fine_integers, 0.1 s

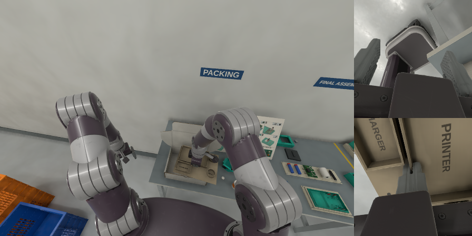R 372 -25 156, -1 -1 -100, 99 -11 0, 2. L 316 374 162, 0 -1 -100, 66 -75 1, 94. Base. Camera 22 17 864, 69 13 -71, 19 -98 0
37222,-2493,15593,23322,20949,-209,220,31594,37414,16151,29349,11009,-9,9400,0,0,0

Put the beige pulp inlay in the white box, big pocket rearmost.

38464,1695,12907,22500,21865,-43,348,31595,37416,16104,29379,10985,1,9400,4,-3,0
